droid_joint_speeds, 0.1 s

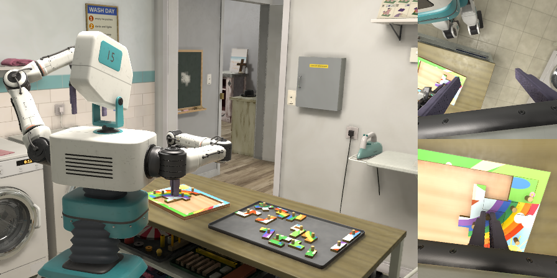R joints 86 21 -88 80 -93 90 -87, 517 -88 31, 0 0 -100, 55 83 0, 9. L joints 156 39 -116 87 139 -113 46, 356 236 406, 0 0 -100, 0 100 0, 128. Torso joints 323. Base. Camera -1274 -709 697, 95 25 -21, 26 -97 2

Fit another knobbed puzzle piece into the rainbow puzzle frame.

[0.00, 0.00, 0.00, 0.00, 0.00, 0.00, 0.00, 0.79, 0.00, 0.00, 0.00, 0.00, 0.00, 0.00, 0.00, 0.00, 0.000, 0.000, 0.000, 0.00]
